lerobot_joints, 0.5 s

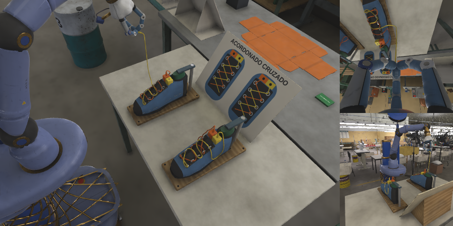R joints -1 19 30 73 -29 76 -14, 577 142 341, 39 -15 -91, 65 74 16, 0, tips 0 -9 133, 7 6 133, -5 3 131. Torso joints 459. Base. Camera 282 -612 856, 31 53 -79, 86 -51 0
{"j1.pos": -1.2, "j2.pos": 18.8, "j3.pos": 30.5, "j4.pos": 72.7, "j5.pos": -28.8, "j6.pos": 75.7, "j7.pos": -14.5, "grip.pos": 0, "thumb_x.pos": 0.0, "thumb_y.pos": -8.6, "thumb_z.pos": 132.8, "index_x.pos": 7.5, "index_y.pos": 5.7, "index_z.pos": 132.6, "middle_x.pos": -5.5, "middle_y.pos": 3.2, "middle_z.pos": 131.4, "t1.pos": 459.3, "forward.pos": 0.0, "left.pos": 0.0, "turn_left.pos": 0.0}

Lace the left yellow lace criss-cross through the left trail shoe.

{"j1.pos": 3.5, "j2.pos": 31.9, "j3.pos": 30.9, "j4.pos": 77.7, "j5.pos": -28.7, "j6.pos": 60.4, "j7.pos": -24.0, "grip.pos": 0, "thumb_x.pos": 0.0, "thumb_y.pos": -2.6, "thumb_z.pos": 128.7, "index_x.pos": 0.5, "index_y.pos": 0.7, "index_z.pos": 126.6, "middle_x.pos": -0.5, "middle_y.pos": 0.3, "middle_z.pos": 127.4, "t1.pos": 459.2, "forward.pos": 0.0, "left.pos": -0.1, "turn_left.pos": 0.0}
